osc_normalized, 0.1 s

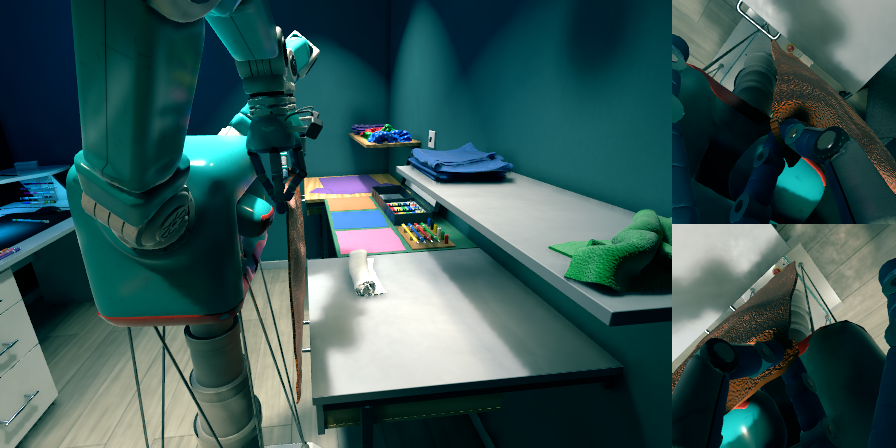R 209 -154 1153, 5 -1 -100, -99 -10 -5, 0, tips 0 -10 122, 75 0 122, 0 4 126, -75 0 122. L 208 68 1154, 5 -1 -100, 100 -7 5, 0, tips 0 5 124, 76 0 122, 0 -3 126, -85 0 118. Base. Camera 276 -725 1298, 4 94 -33, 100 -5 -3

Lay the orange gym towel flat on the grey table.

[0.036, 0.001, -0.067, -0.001, -0.014, 0.000, 1.00, 0.000, 0.000, 0.000, 0.000, 0.000, 0.000, 0.000, 0.000, 0.000, 0.000, 0.000, 0.000, 0.040, 0.001, -0.069, -0.002, -0.015, 0.000, 1.00, 0.000, 0.000, 0.000, 0.000, 0.000, 0.000, 0.000, 0.000, 0.000, 0.000, 0.000, 0.000, 0.000, 0.000, 0.000]
